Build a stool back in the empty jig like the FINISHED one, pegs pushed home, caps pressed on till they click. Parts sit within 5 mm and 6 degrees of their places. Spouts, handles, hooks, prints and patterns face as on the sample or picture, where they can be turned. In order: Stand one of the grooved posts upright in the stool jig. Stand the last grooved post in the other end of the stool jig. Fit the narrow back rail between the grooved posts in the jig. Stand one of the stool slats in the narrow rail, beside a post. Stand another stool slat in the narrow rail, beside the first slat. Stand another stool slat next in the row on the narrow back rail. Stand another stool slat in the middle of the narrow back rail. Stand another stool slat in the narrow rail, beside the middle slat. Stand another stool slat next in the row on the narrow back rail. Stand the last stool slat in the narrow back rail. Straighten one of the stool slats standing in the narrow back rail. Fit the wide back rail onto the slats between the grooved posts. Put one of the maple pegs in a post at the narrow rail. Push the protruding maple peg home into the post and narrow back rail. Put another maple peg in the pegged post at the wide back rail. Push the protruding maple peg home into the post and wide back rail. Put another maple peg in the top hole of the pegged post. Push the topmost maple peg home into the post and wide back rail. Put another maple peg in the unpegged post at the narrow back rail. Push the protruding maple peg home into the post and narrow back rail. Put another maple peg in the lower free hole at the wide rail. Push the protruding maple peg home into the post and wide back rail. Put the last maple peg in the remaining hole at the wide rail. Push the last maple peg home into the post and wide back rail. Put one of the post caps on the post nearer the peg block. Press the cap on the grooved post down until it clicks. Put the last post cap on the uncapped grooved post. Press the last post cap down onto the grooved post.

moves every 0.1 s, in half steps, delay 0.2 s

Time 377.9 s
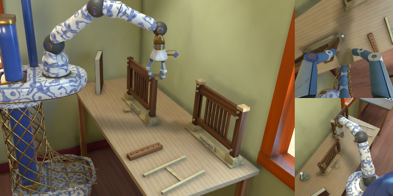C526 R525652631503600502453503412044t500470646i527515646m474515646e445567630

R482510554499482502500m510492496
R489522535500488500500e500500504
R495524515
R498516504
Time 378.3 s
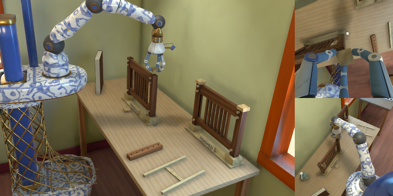C526 R521648643501600500466500406044t500470646i527515646m474515646e443564635

hold
R500500500
hold
hold
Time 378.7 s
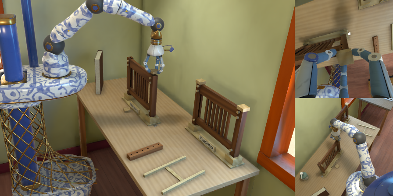C526 R520652645501600500468500405044t500470646i527515646m474515646e443564635

hold
R500506500503500499500
R500512500
R500514500503500499500
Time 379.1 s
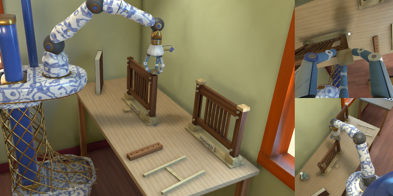C526 R520652645501600500468501405044t500470646i527515646m474515646e443565635

R499512502
R497512501
R498510499
R500508500
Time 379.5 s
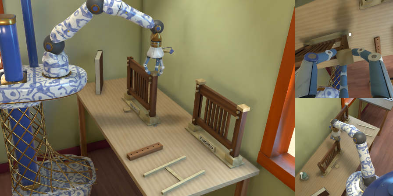C526 R520655645501600502468502405044t500470646i527515646m474515646e444565634

R500508500
hold
hold
R500502500
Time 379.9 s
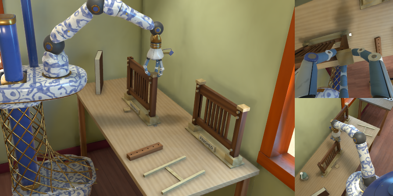C526 R520657645501600502468502405044t500470646i526515646m474514646e444566634

hold
Rt500513496i486490495m514490495
R500510500t500522491i475484487m525484487
R500518500t500530486i467479479m533480479
R500524500
R502528501500500500500m531480481
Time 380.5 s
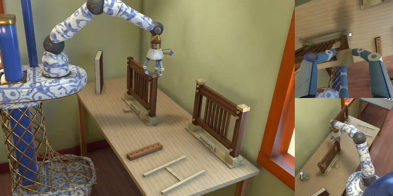C526 R520657645501600502468502405043t500470646i526514645m475514645e444566634

R504518500i467477479m519487489
R504516500t500527487i466478479m523486486
hold
hold
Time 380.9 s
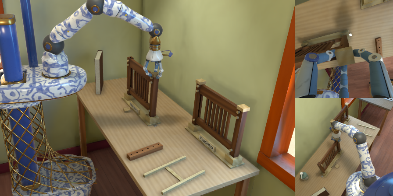C526 R520659645502600502469503405036t500472645i525517645m484510641e444566634

R504506500t500521491i473480485m517488491
R504498500t500517493i477482488m513490494
R504492500t500514495i481484491m509492496
R504486502t500512496i484485492m508494496
Rt500511497i486486494m506495497
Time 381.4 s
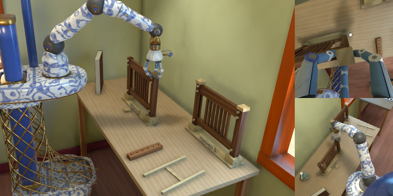C526 R520659645502600502469503405036t500473645i524519646m484511642e444566634

Rt500510497i487487494m505495497
R504494500i488488495m505496498
Rt500509497m504496498
Ri489489495
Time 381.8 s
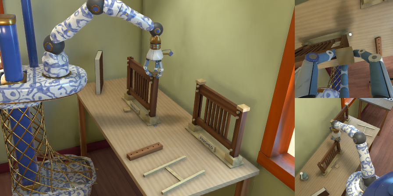C526 R520658645501600502469502405037t500472646i525519646m483512643e444566634

Rt500508497
Rt500512495i485487493m508494495
R504500502t500523489i471479483m521486486
R504506502i472480484
Rt500507498i490493497m507495497
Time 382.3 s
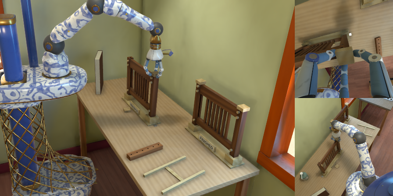C526 R520658645501600502468502405037t500472646i525519646m483512643e444566634

Rt500498501i501500500m498501501
Rt500497501i502500500m497501501
Rt500497501i502500500m497501501
Rt500497500i502500500m497501500
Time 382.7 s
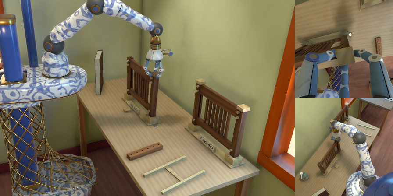C526 R520658645501600502469502405037t500472646i525520646m484512643e444566634

Rt500496500i503502500m497501500
Rt500496500m497501500
Ri501501500
Rt500499500i499499500m499500500
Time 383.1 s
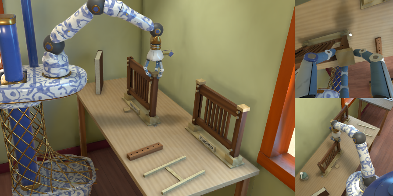C526 R520659645501600502468502405045t500468646i528521646m479514644e444566634

Rt500501500i499499500
R500492500
R500482500
R499474497m501500500
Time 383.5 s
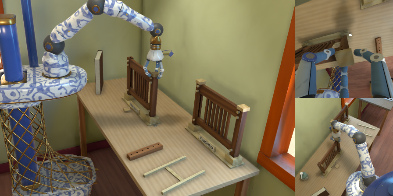C526 R520659645502600502468502405049t500466646i528521646m477515644e444566634

R500472496
R498478495497500501500
R498484495496500503500i500499500m498501501
Rt500499500i501498500m495502501
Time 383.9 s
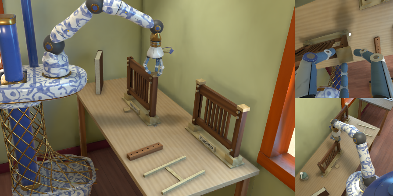C526 R520654645502600502468502405048t500467646i528521646m478515644e443564635

R501498498i502498500m493502502
Rt500498500i502498500
Rt500505500i497496500m501498501
Rt500505500
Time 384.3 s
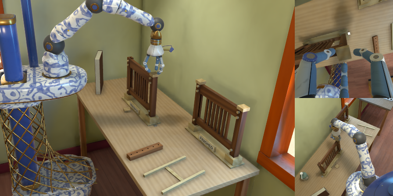C526 R520652644500600501468501405050t500466646i529519646m474516645e443564635

hold
Rt500505500i496497500m503498500
Rt500505500i496497500m503498500
Ri496497500
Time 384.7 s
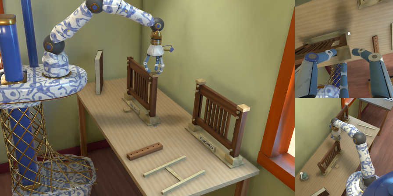C526 R520652644500600500468501405044t500470646i527516646m475515646e443564635

Rt500505500i496497500m503498500
Rt500505500i496498500m503498500
Ri496498500m503498500
Rt500505500i496498500m503498500
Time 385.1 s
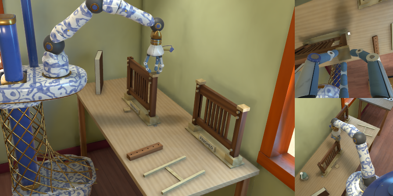C526 R520652644500600500468501405035t500475646i523513646m478513646e443564635

Rt500504500i496498500m503498500
Rt500505500i496498500m503498500
Rt500505500i496498500m503498500
Rt500505500i496497500m503498500
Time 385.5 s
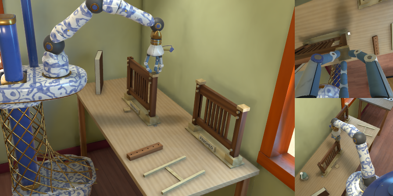C526 R520652644500600500468501405025t500481646i518511647m481511646e443564635

Rt500505500i496497500m503498500
Rt500505500i496497500m504498500
Rt500505500i495498500
Rt500505500i495498500m504498500
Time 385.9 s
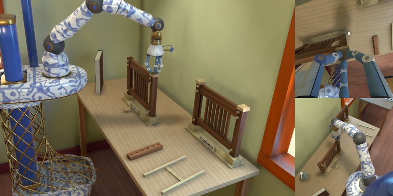C526 R520652644500600500468501405015t500487646i514508647m484509646e443564635

Rt500505500i495498500m504498500
Rt500504500i495497500
Rt500503500i495497500m504498500
Ri495497499m504498500
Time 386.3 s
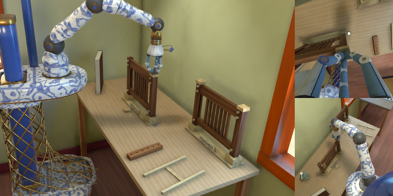C526 R520652644500600500468501405005t500493647i509506647m488507646e443564635

Ri496497499
Rm504497500
Rm505497500
Rt500503498i495496497m502498498
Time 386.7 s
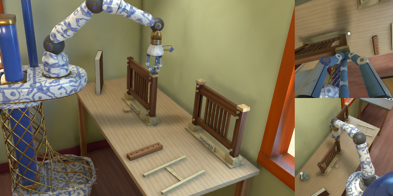C526 R520652644500600500468501405000t500494648i507505648m491505647e443564635

Rt500506498i492495496m505497497
Ri493495496
Rt500506497i492495496m505497497
R500504500t500505497i494495496m504498497
R500508500
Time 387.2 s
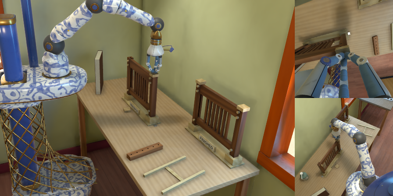C526 R520652644500600500468501405000t500494648i506504648m492504647e443564635

R500510500i493495496m505497497
R500512500i493496496
R500514500t500512493i485491490m514492492
R500518500t500525483i470482474m529483476e504506491
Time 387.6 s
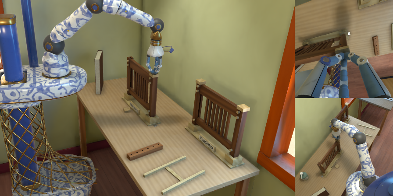C526 R520653644501600500468501405000t500494647i505504647m492504647e443564635

R500522500t500535471i460475454m539477457
R497526501t500535471i460475454m539477457
R497528501
R497532501
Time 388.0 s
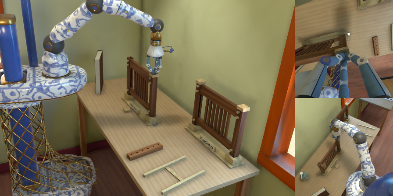C526 R520653644502600500468501405000t500496646i504505646m494503646e443565634

hold
hold
R497516501
R497498501501502503500
R500474500504506500500
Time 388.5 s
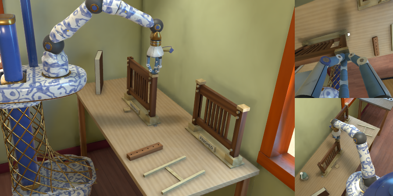C526 R520653644502600500468501405000t500496646i504505646m494504646e443565634

R502450501508512497500t500533473i461475456m538478459
R506444501514518494500t500520484i473482473m527485475
R510452503521526493500t500491497i502498494m499500495
R508462502523528494500t500471501i525512500m477513501
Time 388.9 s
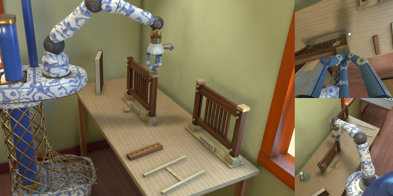C526 R520648644502600503464504407000t500496646i504505646m494503646e441563634

R505468503523528494500t500474501i527514501m475515502
R496478504523530494500t500476502
R484488505522532495500i512507501
R472498506520532496500t500495500e458474481
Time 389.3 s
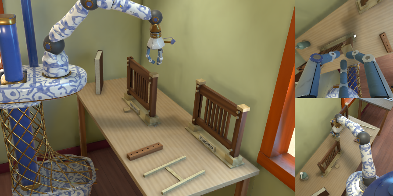C526 R522639645510598518447521418031t500474646i519511645m480511646e437559631

R463506506520532496500e452472485
R454512506521532497500
R448518510521532499500
R443524512521532499500
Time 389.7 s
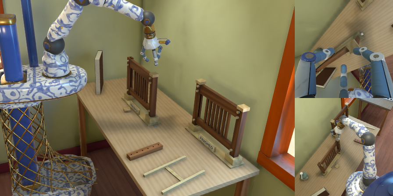C526 R517638647520593530430535438056t500464646i531518646m469517647e428554628

R438528512521532499500
R434532512520530501500
R429536512519530503500
R431540513521530504500
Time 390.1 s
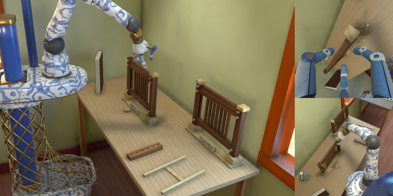C526 R505643650530588538418544463056t500464646i531518646m469518647e416547628

R432546515520532505500
R436556517516532508500e484500479
R440564522514532512500e497510465
R449572526510532516500e518522455
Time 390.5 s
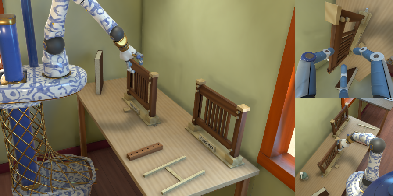C526 R491652653538582542411545491056t500464646i531518646m469518647e408544628

R459580529506532519500e537536443
R471588530500530522500e562552439
R482592531495526524500e583566450
R496592534488524523500e599566485
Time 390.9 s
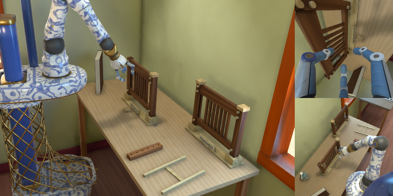C526 R480667658539583539408536517056t500464646i531518646m469518647e411549617

R504594533483524525500
R512594535480522526500
R514594534479520525500
R517594533478520522500e594578562
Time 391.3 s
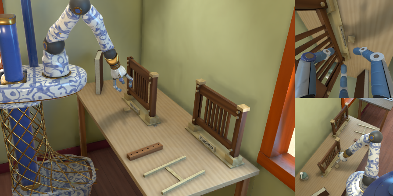C526 R478688665529592527408520533056t500464646i531518646m469518647e431564612

R518594531478522522500e583590557
R516588530479520519500e570588557
R512576526482516513500
R506554514489510508500
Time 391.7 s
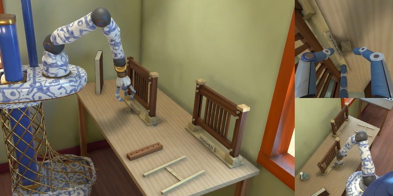C526 R481710672514599509411508545056t500464646i531518646m469518647e453581625

R504534506496504504500
R501514503
R502504501
hold
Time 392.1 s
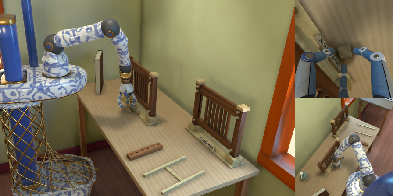C526 R482723675506600499415505552056t500464646i531518646m469518647e461594633

hold
hold
R500508500
R500518500500502500500
R500524500
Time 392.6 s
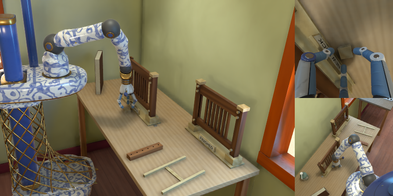C526 R482724675506600499415505552056t500464646i531518646m469518647e461594633

R500526500
R499524502
R500518500
hold
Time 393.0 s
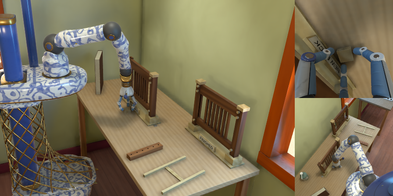C526 R482729675506600499415505553056t500464646i531518646m469518647e463598634

R500502500
hold
Rt500504500i496498500m505498500
hold
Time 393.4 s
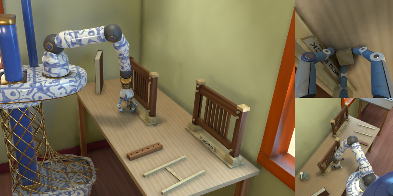C526 R482731675506600499415505553056t500464646i531518646m469518647e463600635

Rt500504500i496498500m505498500
Rt500504500i496498500m505497500
Rt500504500i496498500m505497500
Rt500501500i498499499m502498499
Rt500504498i494496497m507496497
Rt500508497i489493496m511493495
